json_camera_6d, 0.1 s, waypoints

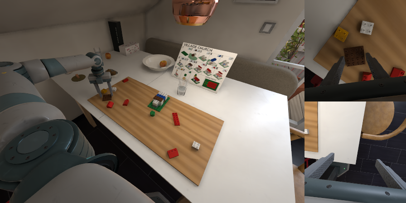R 472 169 176, 0 73 69, 78 43 -45, 128. L -332 -50 832, 0 73 69, 98 -14 14, 65. Base. Head 38 43. Camera 575, 0 -73 -69
{"right": {"position": [0.472, 0.169, 0.176], "rotation": [0.622, -0.537, 0.571, 0.783, 0.426, -0.453], "gripper": 0.128}, "left": {"position": [-0.332, -0.050, 0.832], "rotation": [-0.199, -0.672, 0.713, 0.980, -0.140, 0.142], "gripper": 0.065}, "base": [0.000, 0.000, 0.000], "head": [0.671, 0.755]}

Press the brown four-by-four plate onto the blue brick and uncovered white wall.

{"right": {"position": [0.471, 0.169, 0.175], "rotation": [0.622, -0.537, 0.570, 0.783, 0.427, -0.452], "gripper": 0.128}, "left": {"position": [-0.333, -0.042, 0.840], "rotation": [-0.199, -0.672, 0.713, 0.980, -0.140, 0.142], "gripper": 0.065}, "base": [-0.001, 0.000, 0.000], "head": [0.656, 0.755]}
